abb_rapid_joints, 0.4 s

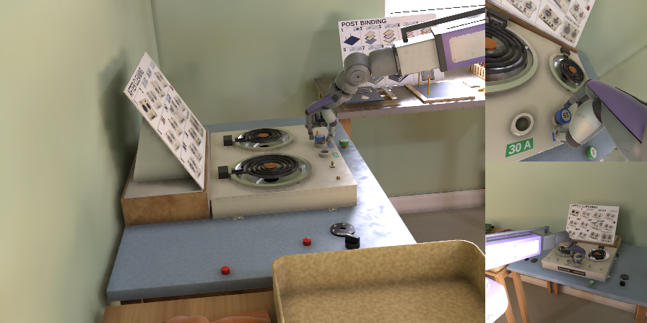R joints 6 78 76 -20 -46 35, 690 -101 90, -2 0 -100, 86 -51 -2, 18, tips 16 21 122, 15 74 123, 7 34 79, -8 30 72, -17 31 64. Torso joints 692. Base. Camera 732 1395 662, 11 -91 -39, -99 -9 -8
MoveAbsJ [6.1,77.6,75.8,-20.4,-46.1,34.6], vmax, fine, tool0;
g_MoveTo 18.1;
Set_thumb [15.6,20.9,121.8];
Set_index [15.3,74.1,122.8];
Set_middle [6.9,33.9,79.0];
Set_ring [-8.3,29.6,71.9];
Set_little [-17.5,31.1,63.8];
Set_torso [692.0];
Set_base [0.0,0.0,0.0];

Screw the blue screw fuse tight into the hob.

MoveAbsJ [15.3,77.8,90.1,24.9,-48.0,-42.7], vmax, fine, tool0;
g_MoveTo 18.8;
Set_thumb [15.5,20.7,121.8];
Set_index [14.6,74.1,123.3];
Set_middle [5.9,35.9,86.0];
Set_ring [-8.3,30.7,77.3];
Set_little [-17.6,32.3,69.2];
